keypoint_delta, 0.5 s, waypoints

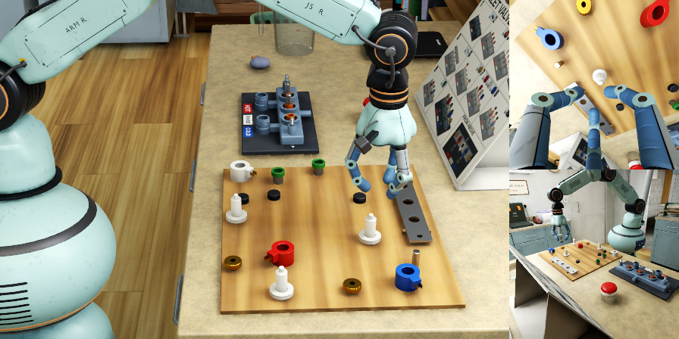R 199 710 1177, 0 100 0, -48 0 88, 36, tips 0 -26 146, 23 13 146, -22 13 146. Base. Camera 1697, -1 50 87, 100 2 0

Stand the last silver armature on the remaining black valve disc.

R551539431502500494499501503t500500500i501501500m500500500 B500500500
